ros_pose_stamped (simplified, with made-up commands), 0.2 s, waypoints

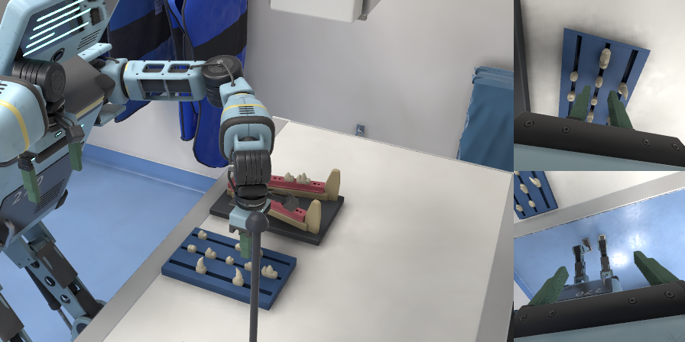R 271 -125 296, 0 0 -100, 0 -100 0, 110. L 577 95 85, 0 0 -100, 3 -100 0, 30. Base. Camera 1052 -907 1015, -35 76 -55, 90 44 3
right_pose: {position: {x: 0.2713, y: -0.1251, z: 0.2964}, orientation: {x: -1.000, y: 0.000, z: 0.000, w: 0.000}}
right_gripper: {position: 0.1100}
left_pose: {position: {x: 0.5774, y: 0.0949, z: 0.0850}, orientation: {x: -1.000, y: -0.016, z: 0.001, w: 0.002}}
left_gripper: {position: 0.0298}
base: {forward: 0.0000, left: 0.0000, turn_left: 0.000}

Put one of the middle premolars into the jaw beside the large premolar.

right_pose: {position: {x: 0.2713, y: -0.1253, z: 0.2962}, orientation: {x: -1.000, y: 0.000, z: 0.000, w: 0.000}}
left_pose: {position: {x: 0.5775, y: 0.0957, z: 0.0849}, orientation: {x: -1.000, y: -0.018, z: 0.000, w: 0.000}}
base: {forward: -0.0001, left: -0.0001, turn_left: 0.000}
